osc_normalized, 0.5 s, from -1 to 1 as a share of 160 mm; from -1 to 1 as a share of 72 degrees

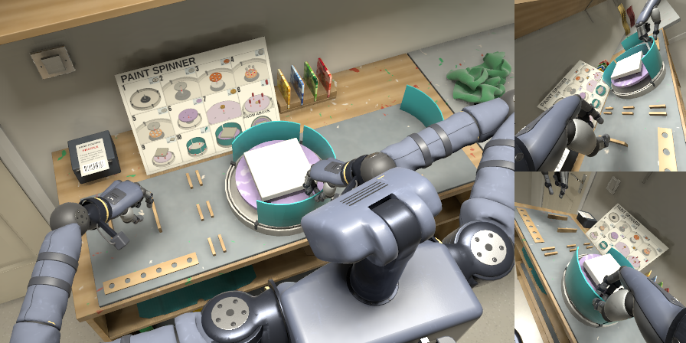R 387 -57 161, 2 11 -99, 86 51 8, 0, tips 17 43 122, 22 57 124, 4 54 121, -10 40 66, -21 39 60. L 458 347 190, 16 -19 -97, -62 74 -25, 10, tips 15 -30 124, 15 -66 126, 6 -44 74, -10 -40 66, -21 -39 60. Base. Camera -208 246 1199, 56 -15 -82, -30 -95 -3

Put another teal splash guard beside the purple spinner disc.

[-0.003, 0.001, -0.012, 0.000, 0.000, 0.000, 1.00, 0.000, 0.000, 0.000, 0.000, 0.000, 0.000, 0.000, 0.000, 0.000, 0.000, 0.000, 0.000, 0.000, 0.000, 0.000, 0.000, 0.000, 0.000, 0.000, 0.000, 0.000, 0.77, 0.000, 0.000, 0.000, 0.000, 0.000, 0.000, 0.000, 0.000, 0.000, 0.000, 0.000, 0.000, 0.000, 0.000, 0.000, 0.000, 0.000, 0.000]
